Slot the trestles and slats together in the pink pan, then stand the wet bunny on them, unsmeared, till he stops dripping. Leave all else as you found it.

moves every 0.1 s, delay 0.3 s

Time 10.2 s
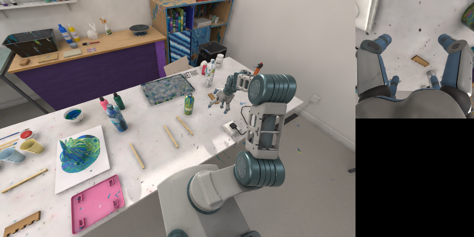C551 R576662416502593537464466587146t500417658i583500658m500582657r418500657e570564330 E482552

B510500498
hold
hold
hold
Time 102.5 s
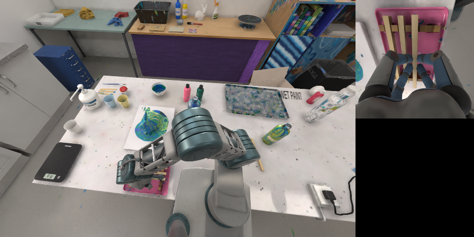C556 R457678281501600510423506437017t500482657i518500656m500518656r482500657e508564284 E514556

Ri486501493m503486493r512501494
Ri486501493m503486493r512501494
R500502500i486501493m503486493r512501494
Ri486501493m503486493r512501494
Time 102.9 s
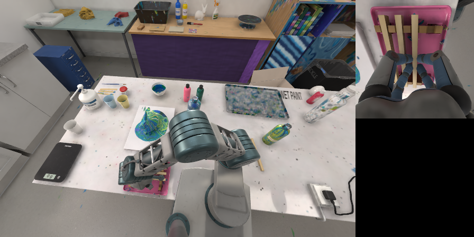C556 R457682281501600510423506437017t500482657i518500656m500518656r482500657e507565283 E514556

Rt500506497i488501494m502487494r511501495
R500501500t500503499i494500498m501494498r505500498
R500500500t500499500i501500500m500501500r499500500
R500500499t500498500i503500500m500503500r497500500
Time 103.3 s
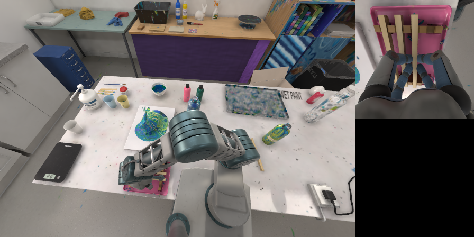C556 R457681281500600509423506437018t500482657i519500657m500519657r482500657e507565283 E514556

Rt500496500i504500500m500504500r496500500
R500501498
hold
R500500499t500498500r498500500
hold
Rm500499500
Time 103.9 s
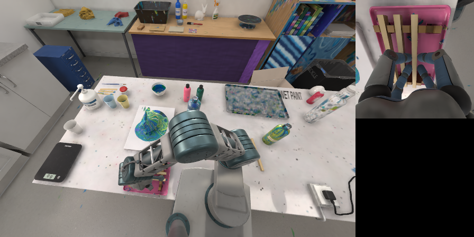C556 R457682281500600510422506437025t500478657i523500657m500523657r478500657e507565283 E514556

Rt500499500i499500500
hold
R500495500
R501481501
R502466504499501502500
